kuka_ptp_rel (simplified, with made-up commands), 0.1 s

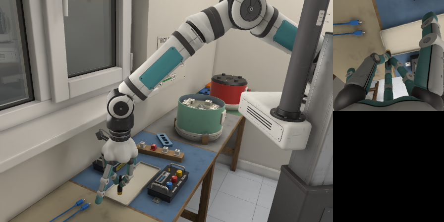R joints -93 58 77 0 45 -162, 31 636 81, 0 0 -100, -27 -96 0, 5, tips 0 -9 147, 100 -32 139, 6 9 148, -7 9 147, -100 -33 140. Torso joints 730. Base. Camera -634 648 579, 91 -19 -37, -18 -98 7

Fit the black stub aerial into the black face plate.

PTP_REL {A1 0.00, A2 -0.11, A3 0.03, A4 0.00, A5 0.10, A6 0.00}
GRIP(0.0)
SET_index({index_x -2.4, index_y 0.6, index_z 1.2})
SET_little({little_x 2.6, little_y 0.8, little_z 1.9})
